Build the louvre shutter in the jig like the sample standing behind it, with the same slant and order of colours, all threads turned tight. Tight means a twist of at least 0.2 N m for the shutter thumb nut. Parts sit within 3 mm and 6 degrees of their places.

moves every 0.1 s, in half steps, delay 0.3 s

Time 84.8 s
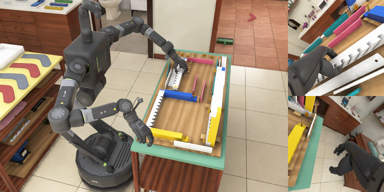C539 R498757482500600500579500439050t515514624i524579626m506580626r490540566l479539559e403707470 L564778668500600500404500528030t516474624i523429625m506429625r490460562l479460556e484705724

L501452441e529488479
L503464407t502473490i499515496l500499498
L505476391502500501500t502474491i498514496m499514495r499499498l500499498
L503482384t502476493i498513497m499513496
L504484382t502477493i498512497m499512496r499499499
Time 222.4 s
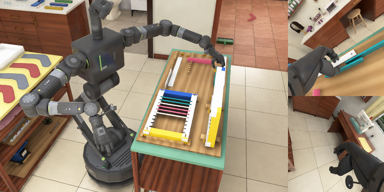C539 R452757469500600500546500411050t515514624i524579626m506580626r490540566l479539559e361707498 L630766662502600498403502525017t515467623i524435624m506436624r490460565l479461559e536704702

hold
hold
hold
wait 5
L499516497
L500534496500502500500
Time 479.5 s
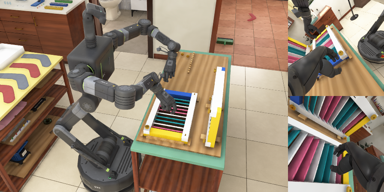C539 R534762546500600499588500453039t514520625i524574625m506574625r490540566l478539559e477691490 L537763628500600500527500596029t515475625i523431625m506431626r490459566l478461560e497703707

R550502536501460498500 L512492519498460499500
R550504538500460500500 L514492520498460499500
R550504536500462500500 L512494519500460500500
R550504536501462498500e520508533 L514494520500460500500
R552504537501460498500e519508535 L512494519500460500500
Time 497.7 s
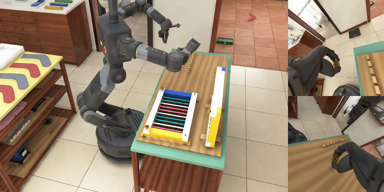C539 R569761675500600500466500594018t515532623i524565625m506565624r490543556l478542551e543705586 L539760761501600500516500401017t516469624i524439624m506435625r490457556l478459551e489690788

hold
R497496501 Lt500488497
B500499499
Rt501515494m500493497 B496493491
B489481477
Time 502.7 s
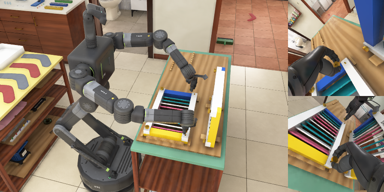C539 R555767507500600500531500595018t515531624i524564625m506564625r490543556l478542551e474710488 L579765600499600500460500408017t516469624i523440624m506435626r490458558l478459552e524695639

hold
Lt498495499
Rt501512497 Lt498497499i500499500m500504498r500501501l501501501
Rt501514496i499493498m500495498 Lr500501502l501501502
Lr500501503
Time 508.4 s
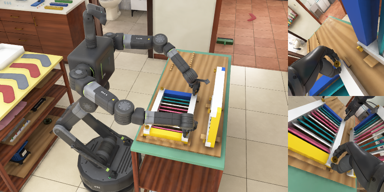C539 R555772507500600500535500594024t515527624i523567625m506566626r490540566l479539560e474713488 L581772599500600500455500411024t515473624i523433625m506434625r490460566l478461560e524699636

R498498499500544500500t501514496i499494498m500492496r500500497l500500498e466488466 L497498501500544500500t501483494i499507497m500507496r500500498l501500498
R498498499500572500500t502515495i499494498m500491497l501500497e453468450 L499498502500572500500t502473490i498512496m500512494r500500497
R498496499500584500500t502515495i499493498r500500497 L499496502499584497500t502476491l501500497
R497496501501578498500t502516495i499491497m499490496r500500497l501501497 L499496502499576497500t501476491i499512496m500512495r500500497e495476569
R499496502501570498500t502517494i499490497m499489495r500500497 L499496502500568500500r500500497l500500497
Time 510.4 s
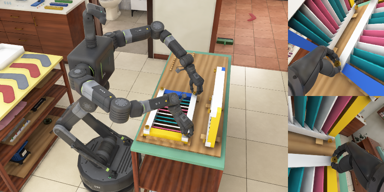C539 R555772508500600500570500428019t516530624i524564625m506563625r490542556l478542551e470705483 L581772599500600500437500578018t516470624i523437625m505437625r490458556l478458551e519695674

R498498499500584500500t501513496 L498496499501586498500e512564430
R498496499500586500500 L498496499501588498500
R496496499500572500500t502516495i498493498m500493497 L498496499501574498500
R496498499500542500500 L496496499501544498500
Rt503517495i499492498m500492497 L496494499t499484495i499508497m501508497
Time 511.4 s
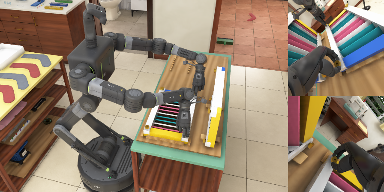C539 R555772508500600500486500401018t516530624i524563625m506563625r490543556l478542551e485709505 L581772599501600500524500597017t516470624i524437625m507437625r490457556l478458551e522715656

R497496497t502513496i499494498 L495492496
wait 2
R497496497500494500500t501509498i499496499m500496499 L495494496500494500500t499488497i499505499m499506498
R497496497500482500500t500502500i500499500m500499500e496490488 L494494498500484500500t500497500i500501500m500501500
R497496497500452500500t500499500i500501500m500501500 L496494499500452500500t500501500i500499500m500499500
R497498497500422500500t500499500i500502500m500502500 L496494499500422500500i500498500m501498500
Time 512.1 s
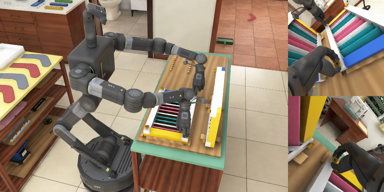C539 R555772508500600500486500401019t515529624i523563625m506563625r490543556l478542551e485709505 L581772599501600500524500597018t516470624i524437625m507437625r490457556l478458551e522715656

R496498499500410500500t500499500i500502500m500502500 L496496500500408500500t501501499i500497499m500498499
R496498499500414500500t500499500i500503500m500503500e455482434 L494496500498414499500t501501500i500497500m500498500e486476565
R498498499501420498500i500501500 L496498499498420499500t501502500i500498500m500498500
R498500499501424498500t500499499 L496498499497424501500m500499500
R498498499501426498500m500502500r500499501l500500501 L497500497497426501500t500501500i500501500
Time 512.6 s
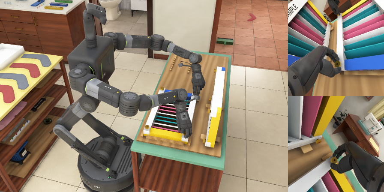C539 R555772507500600500531500405023t516527625i523565625m506565626r490543556l478542551e479706493 L581772599500600501479499598022t515472624i524435625m507434625r490457556l478458551e519715671

R498498499500424500500t500499500i500501500r500498503l500499504e459492457 L498498499499424502500i500500501m500499500r500502502l500501502e500492500
R498498499500424500500i500502500r500497505l501497504 L498498499500422500500
R498498499500418500500r500498506l500499504 L498496499500416500500r500501502
R496498500500414500500t499500500l500500502e469486473 L499496497498412499500
R496498499500416500500l501500502 L500496500498414499500i500500499
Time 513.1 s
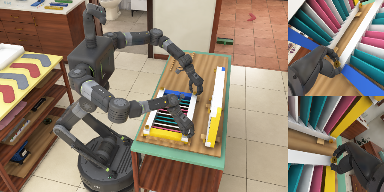C539 R555772507500600500583500444027t516525624i523567625m506568626r490542557l478541552e468703480 L581772599500600500424500565026t516474624i524433625m507432625r490458556l478458551e518709678

R498496499501424498500r500500502l501500502 L500498500501422498500
R500498500501428498500r500500502 L499498502500426500500r500500502l501500501
R500498500500430500500r500500502l500500502 L498498499500430500500i500499500e514504439
R500496500500428500500r500500502 L498498499500428500500t499501500r500501504l500500502
R497496501500426500500e514558518 L500498500500428500500r500501505l501502503
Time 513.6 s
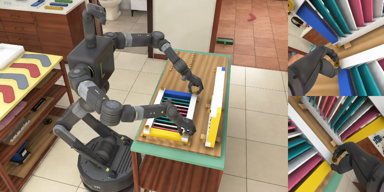C539 R555772507500600500599500511028t515525624i523568625m506568626r490540563l479540557e461701474 L581772599500600500400500500027t516474624i524433625m507431626r490459558l478459553e520711670

R497496501501424498500l500500501e523568530 L497500501499426502500l501502503
R497498501500420500500e539564549 L497498501500422500500l500501503
R499500502498414499500e559550571 L497498501502416501500i500499501r500500502l500501502
R499500504500416500500 L499498502502418501500l500500502
R496500505500444500500 L499498502500446500500l500500502
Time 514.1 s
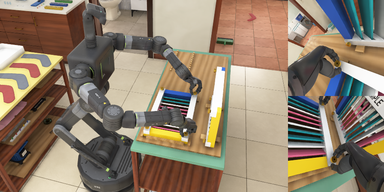C539 R555771507500600500575500566028t515525624i523568625m506568626r490540566l478540559e463712477 L581772599500600499419500442028t515475624i524432625m507431626r491460564l479461556e523713654

L497498501500478500500
R496494500498496499500
hold
hold
L499498502
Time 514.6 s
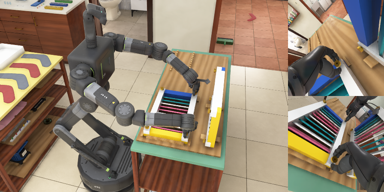C539 R555772507500600501531499595029t515525624i523569625m506568626r490540566l478540559e475718491 L581772599500600500460500409028t515475624i524431626m507431626r491460566l479461559e522715638

hold
R498498506
R498498506
hold
hold
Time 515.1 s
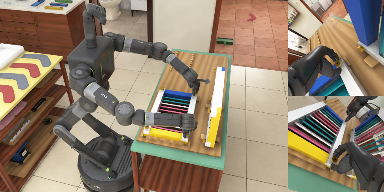C539 R555772507500600500531500595029t515525624i523569625m506568626r490540566l478540559e475717491 L581772599500600500459500409028t515475624i524431626m507431626r491460566l478461560e522715638

R497498501500506500500t500502500i500499500m500497499 L499498502500506500500t500498500i500504500m500503500
R497498501500510500500t500504500i500496500m500494499 L500498500500512500500t500496500i500507500m500506500
R497498501500514500500t500504500m500495500 L499498502500514500500t500496500
R497496501500520500500t500504500i500496500m500496500 L497498501498520499500t500496500i499502499m500501499
R498496499500548500500t500499500i500498500m501500500 L498498499498548499500t500499500i499504499m499502499e505490549
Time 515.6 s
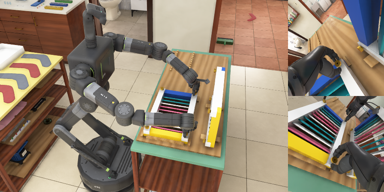C539 R555772507500600500533500594027t515526624i523568625m506567625r490540566l478540559e475718490 L581772599500600500457500410026t515474624i524433626m507433626r491460566l478461560e522715638

R498498499500578500500t501511497i499496499m500495498r500500499l501500499 L498498499500578500500t500492498i499507498m499505498r500500499l500500499
R496498500501592498500t503521493i499491497m500491496r500500497l501500497 L496496500500592500500t501485495i499512497m499510497r500500497l501500497
R496496500501588498500t504527490i498488496m499487494e451484454 L496496500500588500500t501482494i498512496m500510496
R497496503501584498500t504524491i498487496r500500497 L496498500500584500500t501482494m500510496r500500497l501499497
R499496504500582500500i498486496r500500497l500500498e482490485 L498496499498582499500t500483495i498513496m500511496r500500497l501500498
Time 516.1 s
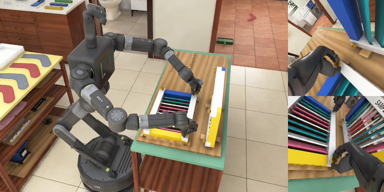C539 R555772507499600500567501574019t514530624i523565625m506563625r490540566l479540559e466719482 L581772599500600500425500434019t516471624i524437626m506436625r491460565l478461559e523713648

R499496504500582500500t505522492i498487496m500489496l500500498 L498496499498582499500t500484495i498512497m500510497l500500498e489488564
R499496504502582501500t505521493i498488496m500490496r500500497l500501498 L498496499498582499500i498511497r499500497l500500498
R499496502501588498500t505520493i498489496m500491496r500500497l501501498 L496498499500586500500t500486496i498509497m500508497l500500498
R501496503500590500500t505518495i499490497m500492497l500501498 L496498499500588500500t500488496i499508497m500507497r500499497l500499498e486486542
R501496503500590500500t504516495i499491497m500493497r500501497l500501498 L496498499500588500500t500490498i499507498m500506498l500499498
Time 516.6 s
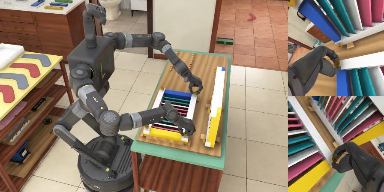C539 R555772507500600500599500512017t513531624i524564625m506562625r490540561l479540555e458717474 L581772599500600501400500500017t515470624i524438626m506437626r491460561l479460555e521711668

R501496503500586500500i499492498l500501498 L498498499499584502500t501491497r500499498l500499498
R499496502500580500500t504516495i498493498m499494498e548506544 L498498499497578501500i499506498r499499498
R499496502500576500500t505515496r500501499 L498498499498574499500t501491497l500499499
R502496501499576502500 L498498499501574498500t501490498r500499499
R500496500499578502500i499493498m500495498r499502499 L498496499501576498500t501487497m500506497r500498499
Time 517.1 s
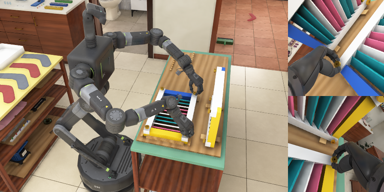C539 R555772507500600501582500442018t514530624i524563625m506562625r490541557l479542552e464719480 L581772599500600501425499567018t514471624i524438626m506437626r490459557l479459552e518708677

R500496500499578502500 L498496499500578500500t501485496i499507498m500506497e510540450
R498496499499582502500 L498496499500584500500i499506498e513542426
R498496499499590502500 L498496499500590500500t500487496m500505498
R498496499500580500500 L497496497500580500500
R497498501500550500500i499494498 L497496497500548500500
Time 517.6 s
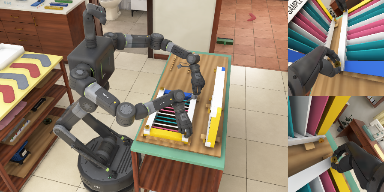C539 R555772507501600500530500405018t514529624i523564625m506561625r490542556l478542551e475721493 L581772599500600501480500598018t515471624i524439625m506438625r490457556l478458551e519715672

hold
R496496499 Lt500485496
hold
Rt503513496m500495498 Lt500487497
R499496497501496503500t501505499i500497499m500498499 L496496499501496498500t500495499i499502500m500502500
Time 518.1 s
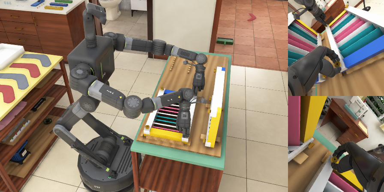C539 R555772508501600500486500401018t514530624i523564625m506562625r490543556l478542551e483721507 L581772599500600499524501597018t516472624i524439625m506438625r490457556l478458551e522717655

R499496497501488503500t500499500i500501500m500501500 L496496499501488498500t500501500i500499500m500499500
R498496499500460500500e483496461 L498496499503460499500t500501500
R496498499500426500500t501499500i500502500m500502500 L498498499503426499500t500501500i500498500m500498500
R494498498501408503500t501499500i500503500m500502500 L497498501500408500500t500501500i500497500m500497500
R494498498501408503500t500498500i500503500m500503500e448494423 L496496500498408499500t500502500i500497500m500497500
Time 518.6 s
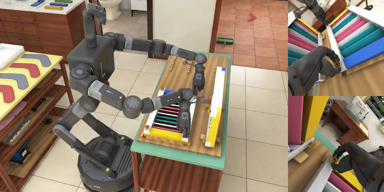C539 R556772507501600500492500400021t514528624i523565625m506563625r490543556l478542551e483721506 L581772599500600499518501598021t515474624i524438625m506437625r490457556l478458551e522717657

R496498500500414500500t499498500i500501500 L496496499498414499500i500496500m500496500r500501501l500500501
R498500499500416500500 L497496497498416499500t500501500i500496500r500502504l501502503
R498500499500418500500t500499500m500502500r500500503l500499501 L496498499497418501500t500499500l501503504e494498517
R498498499500420500500i500501500r500499504l501498505 L498498499499418502500t500499500r500501507l501503504
R496498499502418501500m501501500r500498507l500499504e458488458 L498498499500416500500i499500500r500501505l500501505
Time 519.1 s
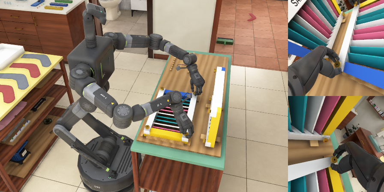C539 R555772507500600500561499421027t514526624i523568625m506567625r490543556l478542551e472720488 L581772599501600501448500585027t515476624i524433625m506433625r490458556l478458552e517717676

R496498499502412501500r500499504l500499503 L499498497500410500500r500501504
R498498499503406499500r500501503l500500502e469476469 L500496500498404499500r500500502l500499503
R498498499501412498500r500500502 L500496500500410500500r500500502
R501494498501418498500r500500502l500500502 L499498502501416498500
R501496498500422500500 L499500502500420500500e517504432
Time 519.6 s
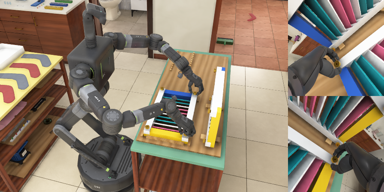C539 R555772508499600500599501483028t514525624i523568625m506568625r490541562l478540556e461718477 L581772599500600500404500528028t515475624i524432625m506432625r490460564l478461558e517717675

R501496498500420500500r500500502l500500502 L497500501500418500500
R497498501500418500500 L500496500502416501500
R497498503501416498500r500499501l501500501 L498498499502416501500
R497498501501412498500 L497498501499414502500
R499498502500410500500l501499501 L497500501499412502500
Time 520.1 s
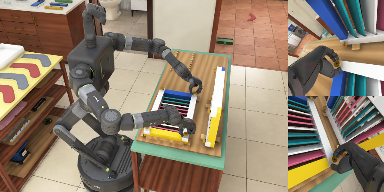C539 R555772507499600500586501551028t514525624i523568625m507568625r490541565l478540558e460716475 L581772599501600499409500458028t515475624i523432625m506432625r490460566l478461559e521719661

R499496504500422500500 L497500503500424500500e498494414
R498496506501454498500 L497498501500456500500
L497496503
R496496500498498499500 L496496500500498500500
hold
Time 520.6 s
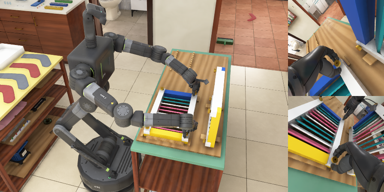C539 R555772507500600501534499594028t514525624i523569625m507568625r490540566l479539560e473718489 L581772598500600500457500410028t515475624i523432625m506432625r490460566l478461559e521721639

L499498502
hold
hold
L499498502
L500500504
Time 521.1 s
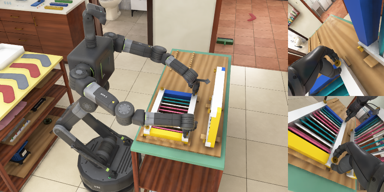C539 R555772507500600501531499595028t514525624i523569625m507568625r490540566l479539560e475717491 L581772599500600500460500408028t515475624i523432625m506432625r490460566l478461559e521720637

hold
R497498501
L499498502
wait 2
R499498502500506500500t501505500i500496500m500495500 L499498502500506500500t500495500i500505500m500505500
R499498502500510500500 L499498502500512500500
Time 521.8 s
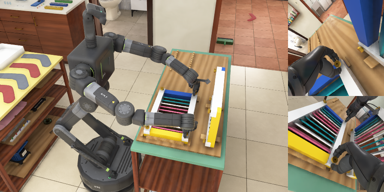C539 R555772507500600500531500595028t514525624i523569625m507568625r490540566l479539560e475717491 L582772599500600500460500409028t515475624i523432625m506432625r490460566l478461559e521720637

R499498502500514500500t500505500i500496500m500495500 L497498503500516500500t500495500i500505500m500505500
R497496501500520500500t500503500i500496500m500499500 L497498503500520500500t500496499i500502499m500502499
R498498499498548499500t501509497i500497499m499495498r500500499l500500499e458500452 L499498504500548500500t501485496i499506498m500507497r500500498l501500498
R498498499498578499500t502519494i499493498m499491496r500500497l500500497 L499498502500576500500t501476491i498511496m500511495r500500497
R497496501500590500500t503523492i498490497m499488495l501500497 L497498503501590498500l501500497
R497496501503588499500t502519494m500489496r500500497 L497498503501586498500i499510497m500511496r500500497e495492588
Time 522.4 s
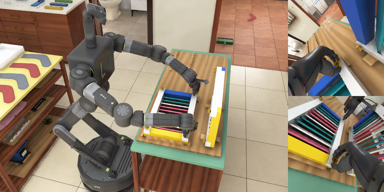C539 R556772507500600500540500592021t515529625i524565625m507564626r490540566l479539560e473718488 L582772599500600500450500413020t516472625i524436626m506435626r490460566l478461559e521720641

R499496504503582499500t502517494m500490496r500500497l501501497 L499498504500582500500t499479493r500500497l500500498
R499496504501580498500e481490482 L499496504500580500500t499480493l500500498
R499496502500580500500t501518494r500500497l500500498 L500496504498580499500t498481494i498509498m499510496r500500497l500500498
R499496502500580500500t501517494i499491497r500501497l500500498 L499498504498580499500t498482494i499508498l500499498
R499496502500586500500 L500498504500584500500t498484495i499507498m499509497r500499497l500499498e485486556
